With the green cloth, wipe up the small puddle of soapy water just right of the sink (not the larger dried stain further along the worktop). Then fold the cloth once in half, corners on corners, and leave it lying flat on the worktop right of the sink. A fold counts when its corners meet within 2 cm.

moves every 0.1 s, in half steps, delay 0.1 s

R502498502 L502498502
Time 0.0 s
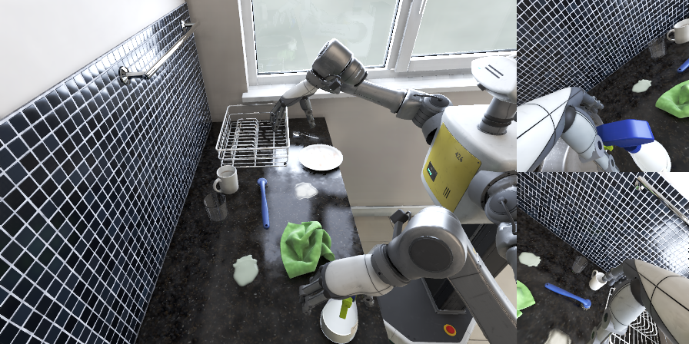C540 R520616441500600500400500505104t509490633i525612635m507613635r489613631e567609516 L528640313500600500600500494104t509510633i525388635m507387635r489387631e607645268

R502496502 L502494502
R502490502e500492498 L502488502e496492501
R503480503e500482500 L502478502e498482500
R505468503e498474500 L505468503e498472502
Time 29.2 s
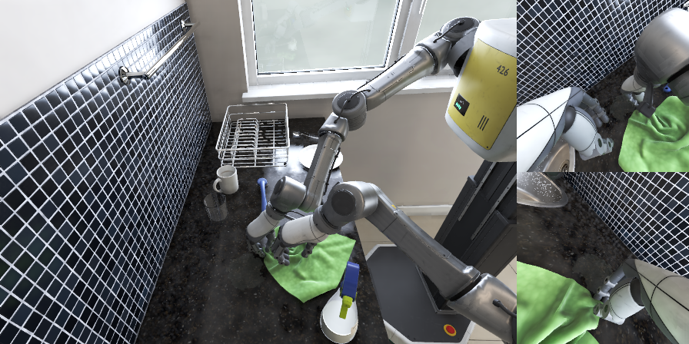C540 R489691376503600501407503464003t516538635i526557636m507557637r489556631e567609448 L511654349500600499600500494029t515472634i525427635m506426635r489426631e600623288

Rt501510497i498493498m499495498r500496500
Rt503527490i496484494m499490495
Rt506542479i493476488m498485492
Rt507547475i493475487m498483491
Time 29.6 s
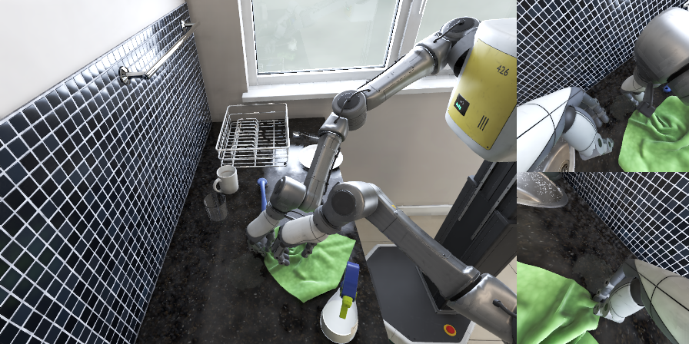C540 R489691376503600501407503464000t516538635i526553635m508556637r489551632e567609448 L511654349500600499600500494029t515472634i525427635m506426635r489426631e600623288

Rt507547475i492476487
Rt507546475
Rt507546475
Rt507546474i492475486m497482490
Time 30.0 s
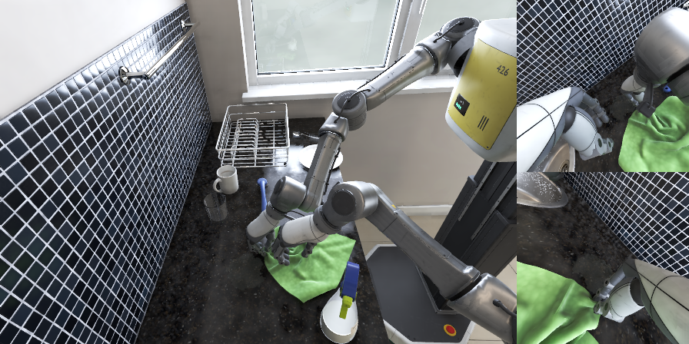C540 R489691376503600501407503464000t517539635i526553636m508556637r489551632e567609448 L511654349500600499600500494029t515472634i525427635m506426635r489426631e600623288

Rt507546474
R505498503t507546474
R506484511500502500500t507546475e491488514 L503500505
R510466520498504500500t506545475e478476540 L506504509
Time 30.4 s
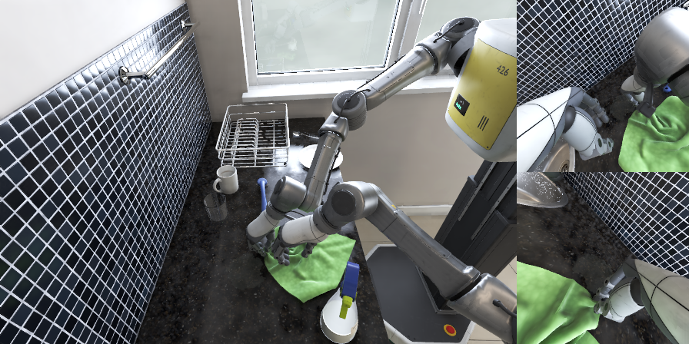C540 R489691376503600501407503464000t517540635i526554636m506555637r489551632e567609448 L511654349500600500600500494029t515472634i525427635m506426635r489426631e600623288

R513446530498506500500t506545475 L509508512
R516434537498508500500t506545475 L509512514
R520434545496508501500t506545475 L512514518
R521440549496508499500t506545475 L512516518
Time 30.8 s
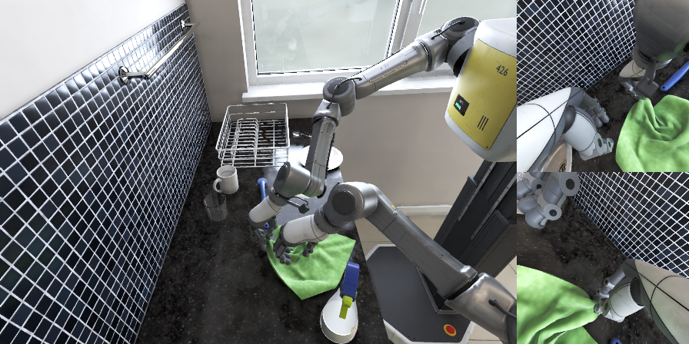C540 R491680382502600499405502468000t517540635i526554636m506554637r489551632e561603461 L512657351500600500600500494029t515472634i525427635m506426635r489426631e601624289

R522452557498508498500t506545475 L512520520
R526462564498508498500t506545475e491476572 L513522522
R530472571498508498500t506545475 L513520522
R528476574498508498500t506545475 L512516518
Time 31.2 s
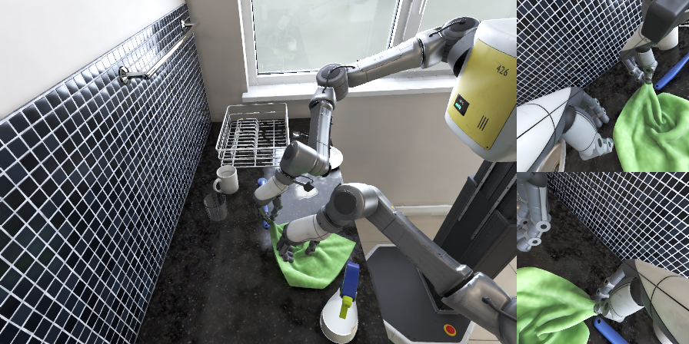C540 R496670394501600497403500474000t517540635i526554636m506554637r489551632e559598479 L515662355500600500600500494029t515472634i525427635m506426635r489426631e601628291

R528482574498508498500t506545475 L511514514
R528482572498508500500t506545475 L509512514
R525484560500506500500t506545475e510488557 L506508511
R520488545500504498500t506545475e506486540 L506504507
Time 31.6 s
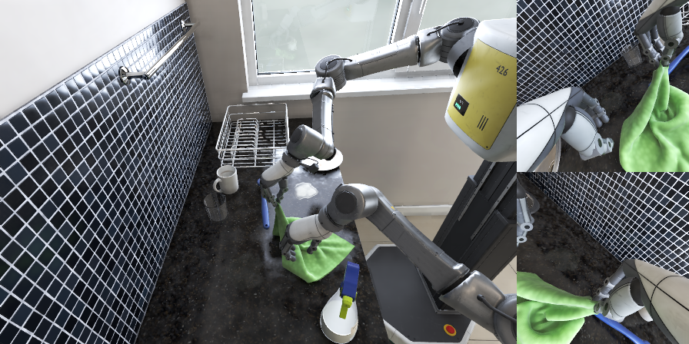C540 R502666410500600495402499480000t517540635i526554636m506554637r489551632e562596499 L517665358500600499600500494029t515472634i525427635m506426635r489426631e602631293

R512492526t506545475 L505502503
Rt506545475
Rt506545475
Rt506545475 L500498502
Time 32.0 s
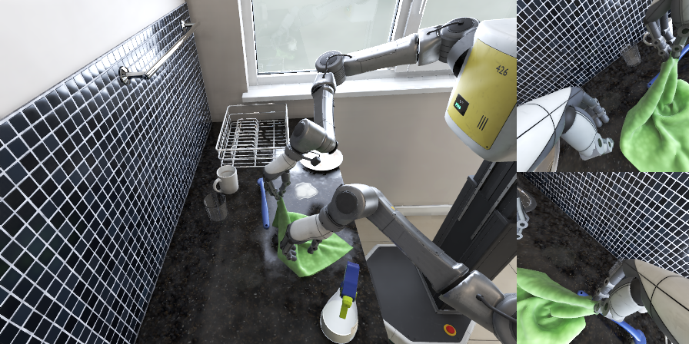C540 R503665413501600495402500481000t517540635i526554636m506554637r489551632e562595502 L517666359500600499600500494029t515472634i525427635m506426635r489426631e603632293

Rt506545475
Rt506545475
Rt506545475
Rt506545475 L503502505
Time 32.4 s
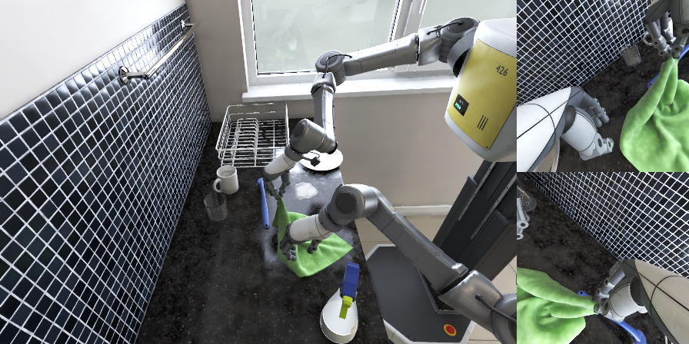C540 R503665413501600495402500481000t517540635i526554636m506554637r489551632e562595502 L517666359500600499600500494029t515472634i525427635m506426635r489426631e602632294

Rt506545475 L499516516500504500500
Rt506545475 L496530528500506500500
Rt506545475 L493538536500508502500
Rt506545475 L494542538500508502500
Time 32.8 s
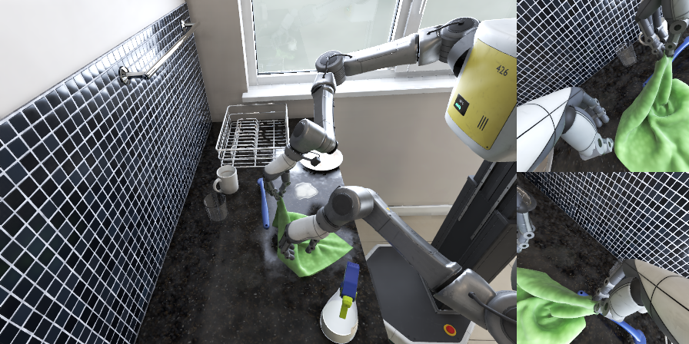C540 R503665413501600495402500481000t517540635i526554636m506554637r489551632e562595502 L516671363500600500600500491030t515472634i525427635m506426635r489426631e602635297

R503498503t506545475 L494544538500508500500
Rt506545475 L493542536500508500500
Rt506545475 L496538531500506502500
Rt506545475 L498534521500504502500
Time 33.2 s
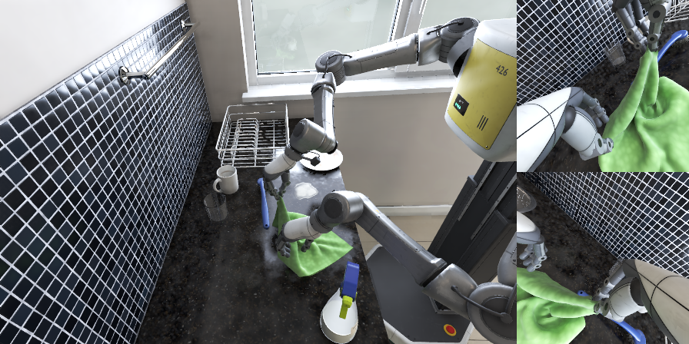C540 R503665414501600495402500481000t517540635i526554636m506554637r489551632e562595502 L514680370500600500599500486030t515472634i525427635m506426635r489426631e601638302

Rt506545475 L500528510
Rt506545475 L503524505e499504506
Rt506545475 L503522503
Rt506545475 L502518502
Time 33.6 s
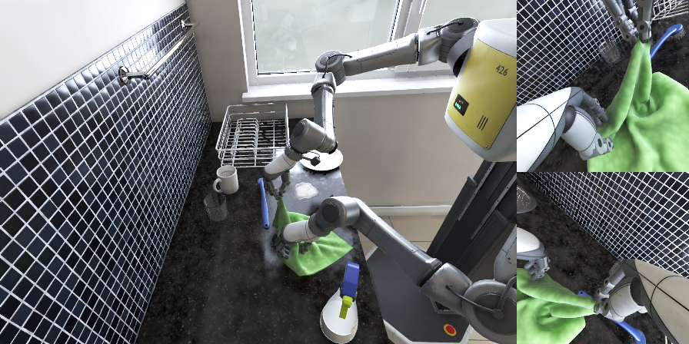C540 R503665414501600495402500481000t517540635i526554636m506554637r489551632e562595502 L514686372500600500599500484030t515472634i525427635m506426635r489426631e601641304

Rt506545475 L502510502
Rt506545475
Rt506545475
Rt506545475 Lt500498500i500502500m500502500r500503500
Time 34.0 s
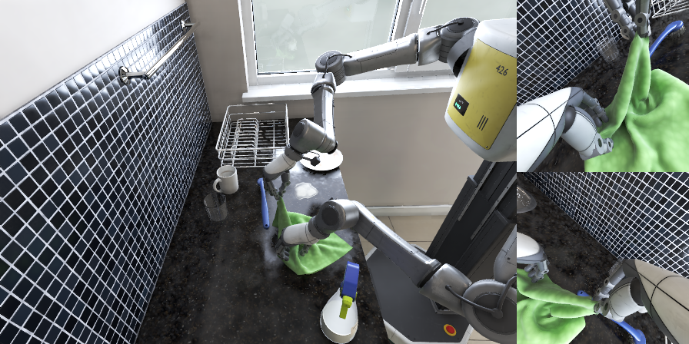C540 R503665414501600495402500481000t517540635i526554636m506554637r489551632e562595502 L514688372500600500599500484030t515472634i525427635m506426635r489426631e602641305

Rt506545475 Lt501496500i500505500m500504500r500505500
Rt506545475 Lm500504500r500505500
Rt506545475 Lt501496500i500505500m500504500r500505500
Rt506545475 Li500505500m500504500r500505500
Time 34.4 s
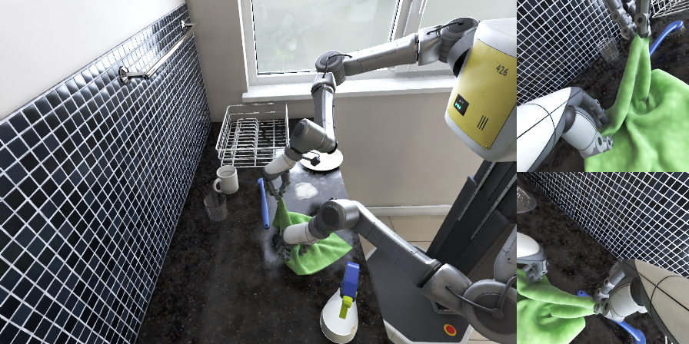C540 R503665414501600495402500481000t517540635i526554636m506554637r489551632e562595502 L514688372499600500599501484022t515469634i525431635m506430635r489431631e602641305

Rt506545475 Lt500497500i500505500m500504500r500505500
Rt506545475 Lt500497500i500505500m500504500r500505500
Rt506545475 Lt500497500i500505500m500504500r500505500
Rt506545475 Lt501497500i500505500m500504500r500505500
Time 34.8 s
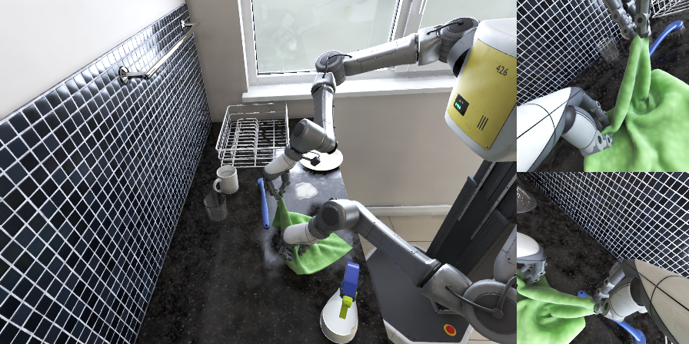C540 R503665414501600495402500481000t517540635i526554636m506554637r489551632e562595502 L514688372499600500599500484012t516465634i525438636m506435635r489438631e602641305

Rt506545475 Lt501497500i500505500m500504500r500505500
Rt506545475 Lt501496500i500506500m500505500r500505500
Rt506545475 Li500506499m500505500r500506500
Rt506545475 Lt501496500i500507499m500505500r500506500
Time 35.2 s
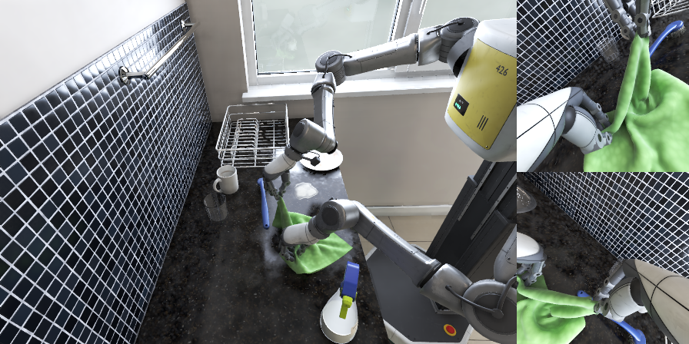C540 R503665414501600495402500481000t517540635i526554636m506554637r489551632e562595502 L514688372499600500599501484006t516462634i525442636m506440635r489443632e602641305

Rt506545475 Lt501495500i499507498m500505500
Rt506545475 Lt501494500m500505500
Rt506545475 Lt500498499m500506499
Rt506545475 Lt501493498m500503498
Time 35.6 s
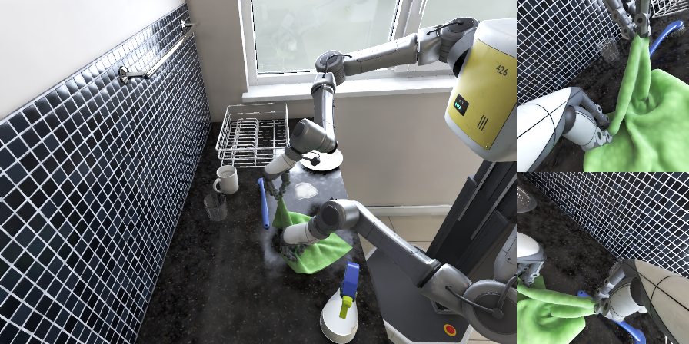C540 R503665414501600495402500481000t517540635i526554636m506554637r489551632e562595502 L514688372499600500599500484002t516462635i526444636m507443637r489448632e602641305

Rt506545475 Lt503476491i496514495m499507496
Rt506545475 Lt505461482i494521490m499511493
Rt506545475 Lt506454476i492526487m499514493
Rt506545475 Lt506455476
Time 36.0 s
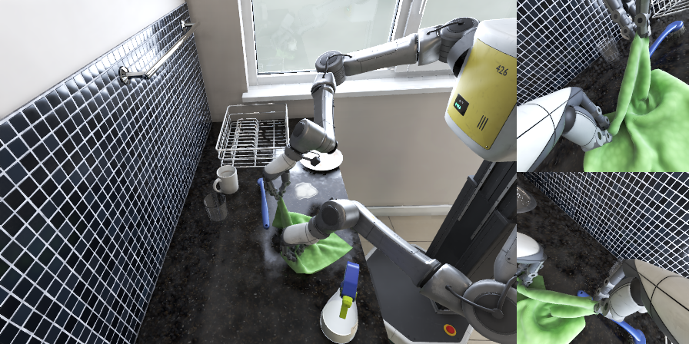C540 R503665414501600495402500481000t517540635i526554636m506554637r489551632e562595502 L514688372499600500599501484000t517461635i525446636m507445636r489448632e602641305

Rt506545475 Lt506456476m497513493
Rt506545475 Lt506455475i492526486m496514492
Rt506545475 Lt506455475m498515492
Rt506545475 Lt506455475
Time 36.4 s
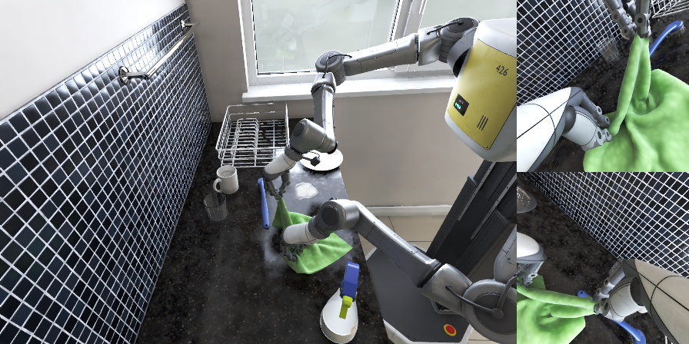C540 R503665414501600495402500481000t517540635i526554636m506554637r489551632e562595502 L514688372499600500599501484000t517460635i526446636m502446635r489449631e602641305

Rt506545475 L500494500t506455476
Rt506545475 L496476499t506455476
Rt506545475 L493456495t506456476
Rt506545475 L489440494t506456476
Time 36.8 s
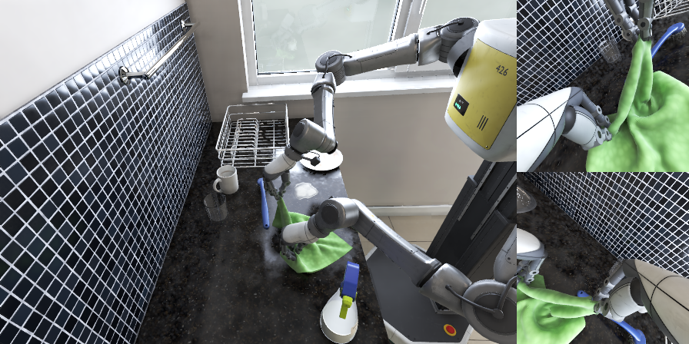C540 R503665414501600495402500481000t517540635i526554636m506554637r489551632e562595502 L513684371499600500599501484000t517459635i526445636m504446636r489448632e600640304

Rt506545475 L487432495t506456476
Rt506545475 L485430495t506456476
Rt506545475 L487432495t506456476
Rt506545475 L491444494t506456476
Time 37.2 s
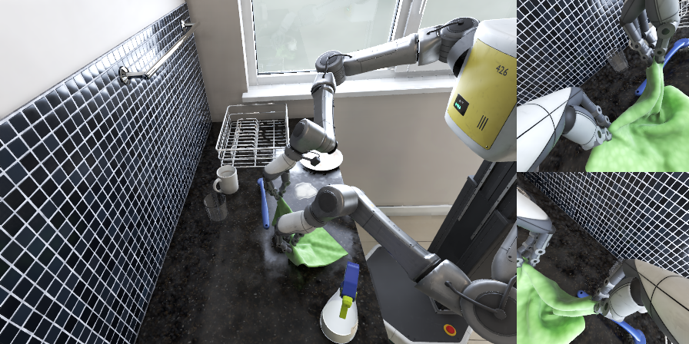C540 R503665414501600495402500481000t517540635i526554636m506554637r489551632e562595502 L510672370499600500599501484000t517459635i526445636m504446636r489448632e596635302

Rt506545475 L493460495t506456476
Rt506545475 L498478500t506456476
Rt506545475 L500492502t506456476
Rt506545475 Lt506456476
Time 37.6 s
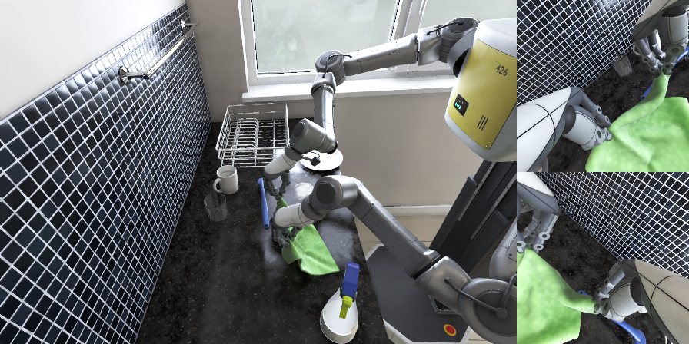C540 R503665414501600495402500481000t517540635i526554636m506554637r489551632e562595502 L508665369499600500599501484000t517459635i526445636m504446636r489448632e593632301

Rt506545475 Lt506456476
Rt506545475 Lt506456476
Rt506545475 Lt506456476
Rt506545475 L505498503t506456476
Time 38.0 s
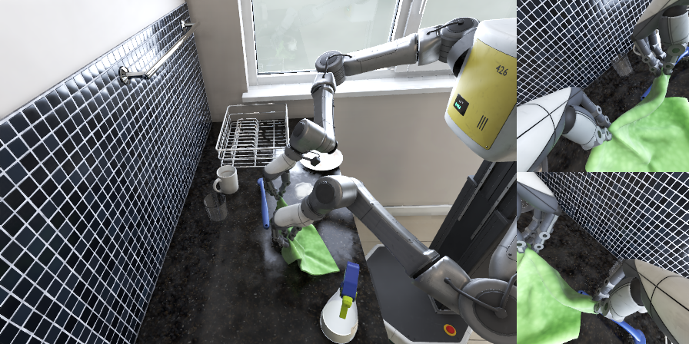C540 R503665414501600495402500481000t517540635i526554636m506554637r489551632e562595502 L508665369499600500599501484000t517459635i526445636m504446636r489448632e593631301

Rt506545475 Lt506456476
Rt506545475 L503498503t506456476
Rt506545475 Lt506456476
Rt506545475 Lt506456476
